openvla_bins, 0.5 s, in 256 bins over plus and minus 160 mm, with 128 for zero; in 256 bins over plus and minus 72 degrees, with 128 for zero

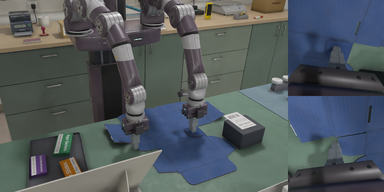R -35 195 1083, -2 89 45, 91 -17 37, 0. L 209 140 1174, 0 88 47, 91 -19 36, 0. Base. Camera 689, 1 -89 -46

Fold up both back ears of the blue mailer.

150 89 118 128 128 127 1 128 128 128 128 128 128 1 128 128 128
